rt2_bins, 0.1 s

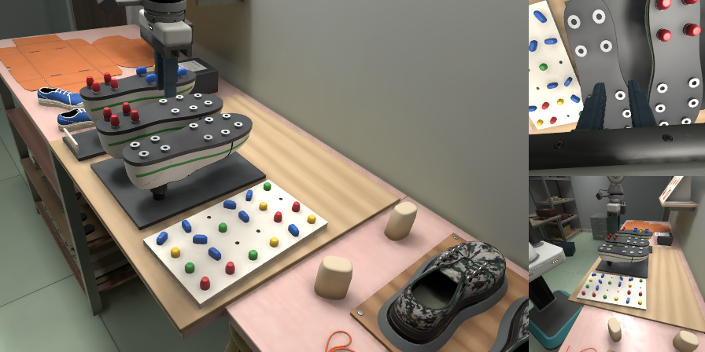R 537 304 243, -2 1 -100, -19 98 1, 24. Camera 407 -384 558, 36 72 -59, 92 -39 9

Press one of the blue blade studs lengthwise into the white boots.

0 139 115 122 128 130 114 201
